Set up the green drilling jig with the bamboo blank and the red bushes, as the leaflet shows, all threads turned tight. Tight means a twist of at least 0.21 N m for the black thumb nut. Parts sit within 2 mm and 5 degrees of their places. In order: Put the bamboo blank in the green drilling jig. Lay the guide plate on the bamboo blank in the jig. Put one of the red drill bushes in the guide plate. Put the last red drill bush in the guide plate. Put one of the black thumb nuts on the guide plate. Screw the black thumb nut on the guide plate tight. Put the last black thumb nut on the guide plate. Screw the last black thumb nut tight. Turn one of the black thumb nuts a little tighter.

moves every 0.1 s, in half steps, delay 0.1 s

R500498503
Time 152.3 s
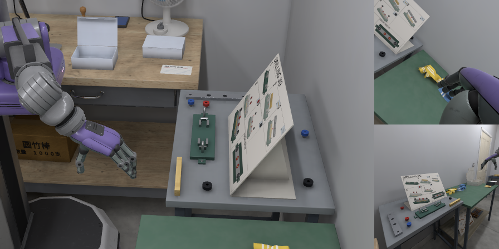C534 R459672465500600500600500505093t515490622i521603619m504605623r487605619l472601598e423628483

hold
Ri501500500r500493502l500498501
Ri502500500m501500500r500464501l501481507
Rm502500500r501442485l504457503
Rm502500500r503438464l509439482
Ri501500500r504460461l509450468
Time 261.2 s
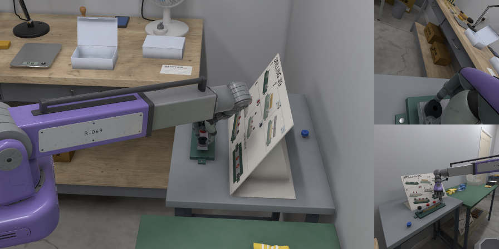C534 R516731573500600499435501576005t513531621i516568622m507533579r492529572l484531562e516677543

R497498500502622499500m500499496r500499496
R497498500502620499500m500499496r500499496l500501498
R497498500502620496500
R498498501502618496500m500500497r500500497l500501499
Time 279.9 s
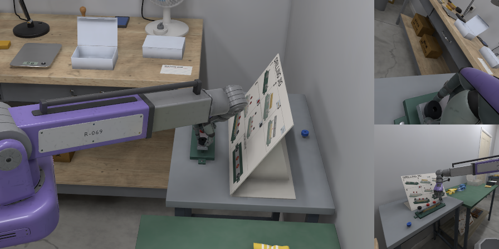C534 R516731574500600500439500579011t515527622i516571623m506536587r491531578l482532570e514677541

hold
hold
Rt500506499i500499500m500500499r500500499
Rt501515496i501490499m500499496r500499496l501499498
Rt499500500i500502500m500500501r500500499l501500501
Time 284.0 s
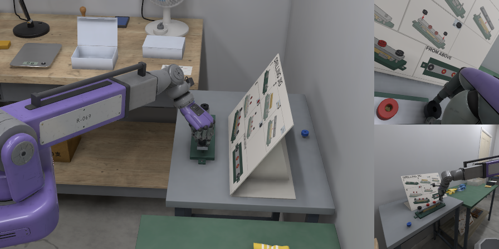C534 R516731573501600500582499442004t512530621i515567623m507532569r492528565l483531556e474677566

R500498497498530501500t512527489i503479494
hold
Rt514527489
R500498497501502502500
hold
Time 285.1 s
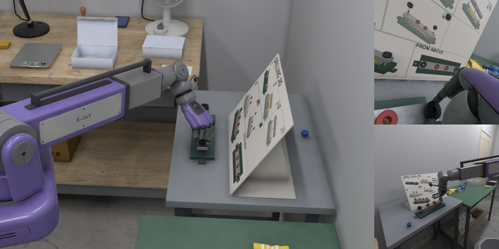C534 R516731573500600500571500429007t510528622i516568623m507532569r492528565l483531556e478677571

R499492498r499500500l500500501
R499476498t501498500i500501500r500500501l500500501
R500462500500494500500t502493499i500507500m500500503r500500503l501500503
R500462510500476500500t503489500i499511500m500501507r500501506l500501505
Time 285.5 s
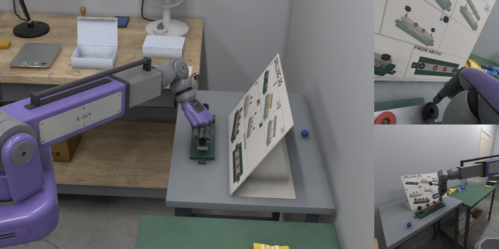C534 R516728574500600500571500429009t511527622i516569623m507532569r492528566l483531556e478675571

R500476522500454500500t503492500i499509500m499502512r500501506l500500506
R500488532500438500500i500503500m499503513r500500505l500500509
R501496536500430500500t502500500m500501505r500502507l499501507
R501500536502426499500i500498500m500501503r500502505
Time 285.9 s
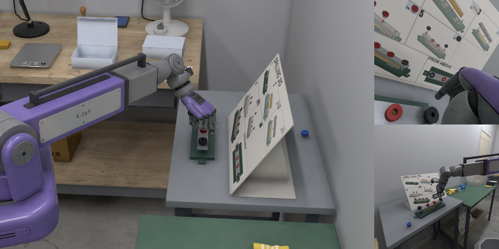C534 R516724578500600499589500455023t514518622i515579623m506534582r492529573l483531564e475671569

R501502536502424499500m500501503r500502504l500501504
R499500537502424499500m500501503l500500504
R500498539503424500500m500501503
R502496538503426500500m500501502
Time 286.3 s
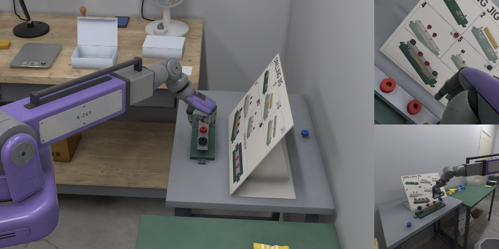C534 R516724586500600499600500504023t515518622i515577623m507535585r492531578l482532570e473671563

R502496538503424500500
R502494538503426500500
R502494538503426500500
R502494538503424500500
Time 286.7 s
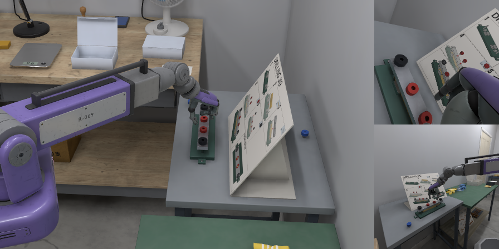C534 R517724594500600499585501552023t515518622i515577623m507536586r492531578l482532570e477671559

R502496538503424500500
R503498539503424500500
R502500538503426500500
R502500538503426500500
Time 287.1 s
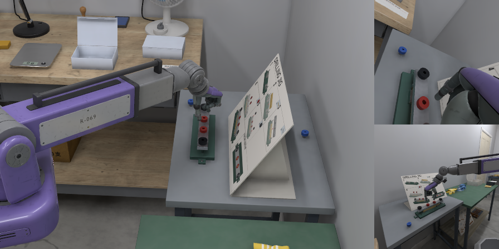C534 R517724602500600499548501587023t515518622i515577623m507536586r492531578l482532570e487670559

R502500538502426503500
R503500539502424503500
R501498540501424502500
R500496539501426502500
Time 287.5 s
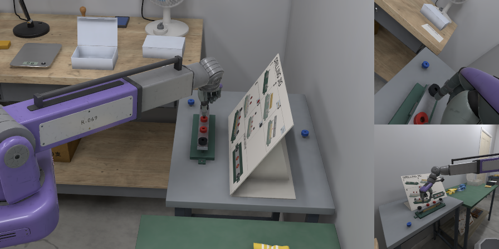C534 R518724610500600499500501600023t515518622i515577623m507536586r492531578l482532570e501671565

R501496536501428502500
R501496533501432502500
R502496530501438502500
R501498529500444503500
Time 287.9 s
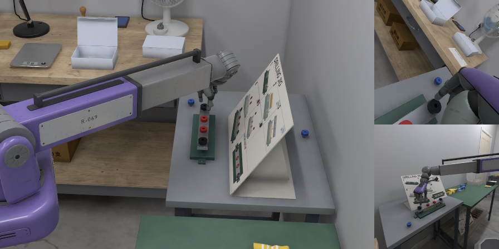C534 R518724618501600500453500589023t515518622i515577623m507536586r492531578l482532570e514671576

R501502526500450503500
R500506524501456502500
R501512519500464500500
R500522510500476500500
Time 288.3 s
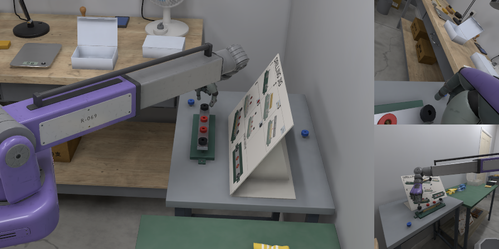C534 R519725623500600500427500568023t515518622i515577623m507536586r492531578l482532570e523672588

R498530504500486500500
R498528501
R499520498i500498500
R499510498t500504500i500495500
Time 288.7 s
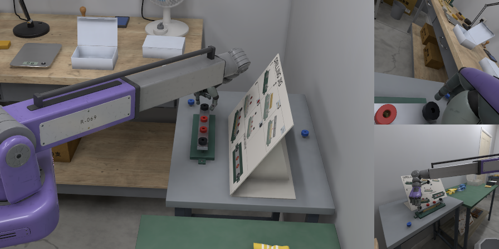C534 R519730624500600500421500562023t515518622i515577623m507536586r492531578l482532570e525677593

hold
hold
Rt500503500i500497500
Rt500503500i500497500
Rt500503500i500497500
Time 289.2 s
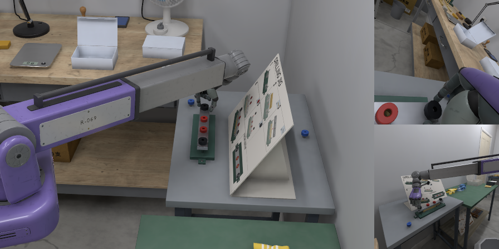C534 R519731624500600500421500562016t515523622i515571623m507536587r492531578l482532570e525678593

Rt500504500i500497500
Ri500497500
Rt500504500i500497500
Rt500504500i499500500
Rt500504499i500495499
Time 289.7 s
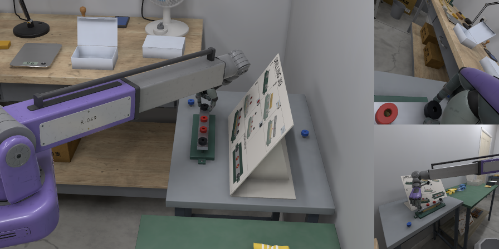C534 R519731624500600500421500562010t515527622i515568623m507536587r492531578l482532570e525678593

Rt501513496i502484497m500499497r500499497l501500498
Rt502522491i504474493m500498496r500499496l502499496
Rt503525490i505472492m500498496r500499496
Rt503526490m500498496r500499496l502499496
Rt502525490m500498496r500499496l501499496
Rt505525490i499473491m500499496r500499496l501499496
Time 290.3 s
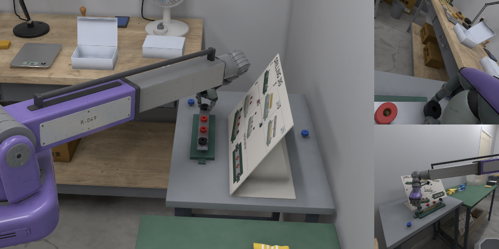C534 R519731625500600500421500562006t514529621i521565623m507534582r492530575l483531566e525678593

Rt508525490m500499496r500499496l501499496
Rt511525490i496474491m500499496r500499496l501500497
R498496494500524500500t513525490i492474490m500499496r500499496
R498496494500566500500t515525489i492473489m500499496r500499496l500501498
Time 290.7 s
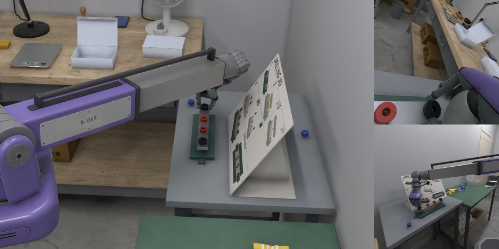C534 R519731625500600500422500562001t509531621i529562623m507532577r492529570l484530561e525678593

R498498494500602500500
R499498496500618500500t516526489i497473490m500500497r500500496l500501498
R499498496500622500500t512526488i501474491
R497498495502620499500
